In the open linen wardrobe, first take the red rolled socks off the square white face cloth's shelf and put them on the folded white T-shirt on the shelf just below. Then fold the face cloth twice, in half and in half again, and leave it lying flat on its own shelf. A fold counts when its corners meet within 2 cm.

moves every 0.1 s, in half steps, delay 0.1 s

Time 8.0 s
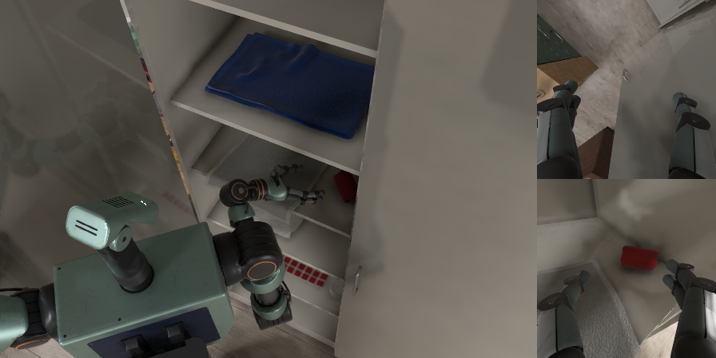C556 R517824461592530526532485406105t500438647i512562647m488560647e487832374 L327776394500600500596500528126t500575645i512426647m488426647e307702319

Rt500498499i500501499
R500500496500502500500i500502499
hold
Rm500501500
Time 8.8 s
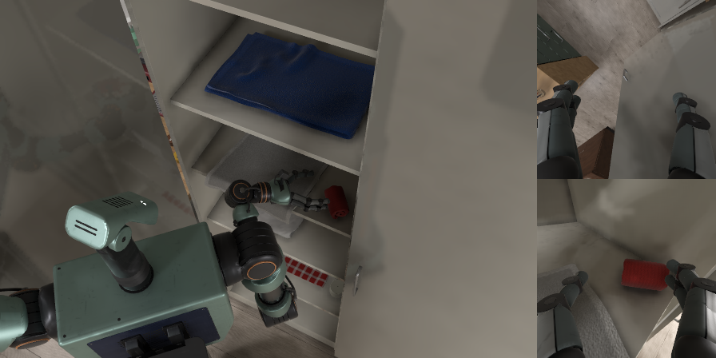C556 R518825459593528522527485405109t500436646i512563647m488563646e487832375 L327776394500600500596500528126t500575645i512426647m488426647e307702319

R518504457495484522500
R522504449493480526500i500503500
R524506454492482523500
R529514475494488515500 L504498497
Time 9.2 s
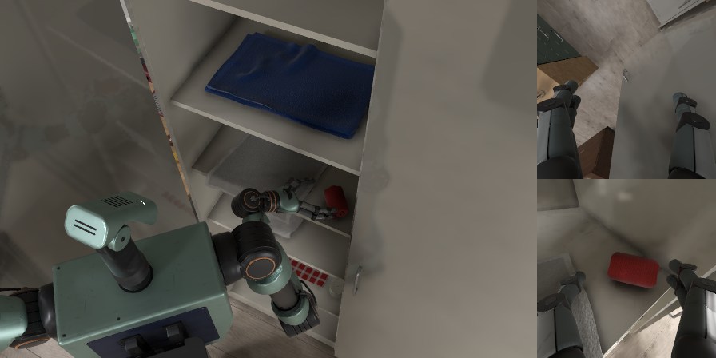C556 R523827450583545533543486411116t500433646i512566647m488566646e508827366 L327776394500600500596500528126t500575645i512426647m488426647e307702319

R537520499496494507500
R541524512
R539522516
R524514510
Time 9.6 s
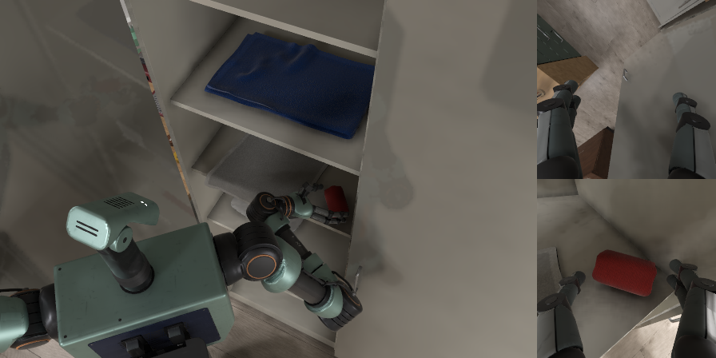C556 R530831452582547534544486411116t500432646i512566647m488566646e529816369 L327776394500600500596500528126t500575645i512426647m488426647e307702319

hold
hold
hold
hold
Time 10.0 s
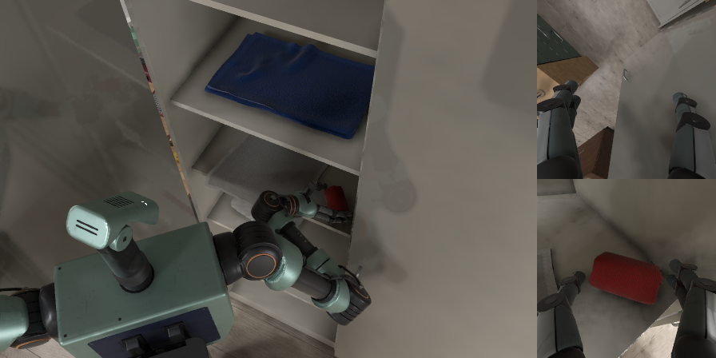C556 R531832452582547533544486411116t500432646i512566647m488566646e531815370 L327776394500600500596500528126t500575645i512426647m488426647e307702319

hold
hold
hold
R499500497
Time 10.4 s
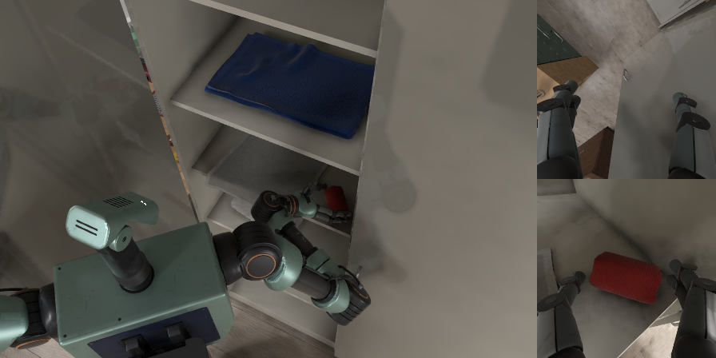C556 R531832453582547533544486411116t500432646i512566647m488566646e530815370 L327776394500600500596500528126t500575645i512426647m488426647e307702319

hold
hold
hold
Rt500506500i500495500m500494500
hold
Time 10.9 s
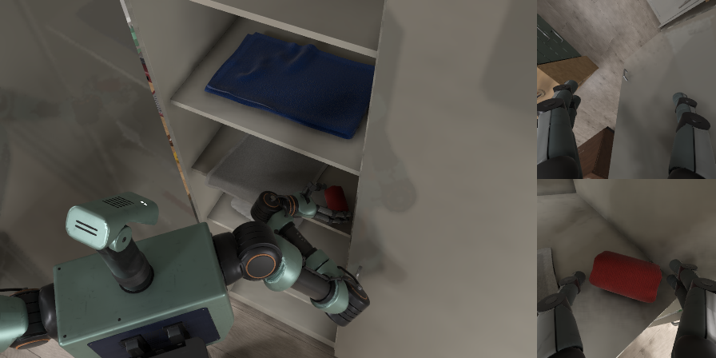C556 R531832452582547533544486411116t500433646i512566647m488566646e530815370 L327776394500600500596500528126t500575645i512426647m488426647e307702319

Ri500495500
R501498498t500502500i500495500m500495500
Rt500501500i500495500m500494500
Rt500502500i500495500
Rt500503500i500495500m500494500
Rt500503500i500495500m500494500
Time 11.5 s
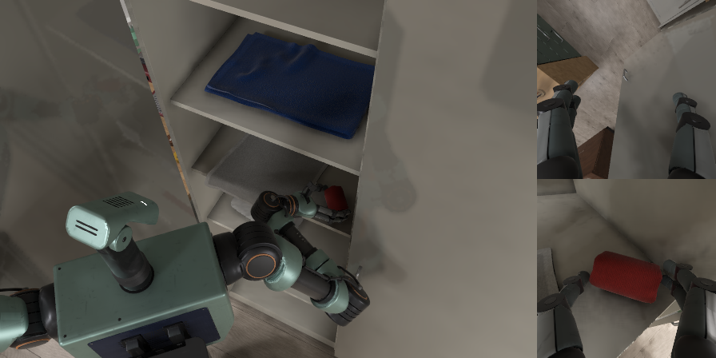C556 R531832452582547533544486411098t500440646i512556647m488555646e530815370 L327776394500600500596500528126t500575645i512426647m488426647e307702319

Rt500503500i500495500m500494500
Rt500504500i500495500m500494500
Rt500504500i500495500m500494500
Rt500499500i500499500m500494500
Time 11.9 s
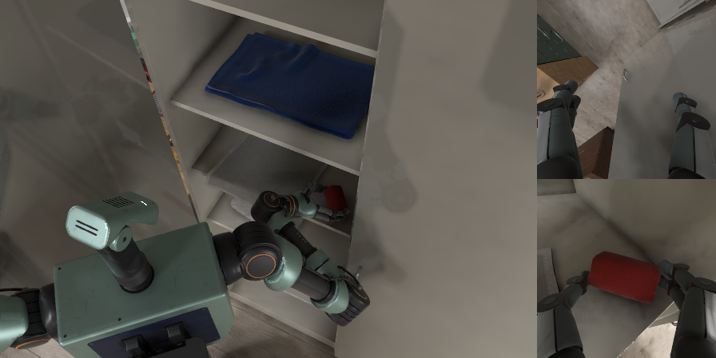C556 R531832452582547533544486411089t500444646i512552646m488547646e530815370 L327776394500600500596500528126t500575645i512426647m488426647e307702319

Rm500494500
Rt500503500i500498500m500499500
Rt500510500i500494500m500497500
Rt500515500i500491500m500494500
Ri500490500m500491500
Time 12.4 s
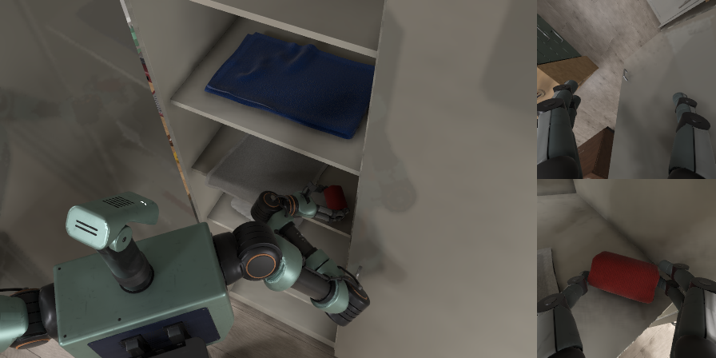C556 R531832452582547533544486411086t500446645i512551646m488546646e530815370 L327776394500600500596500528126t500575645i512426647m488426647e307702319

Rt500513500i500488500m500489499
Ri500487500m500488499
hold
Rm500490500
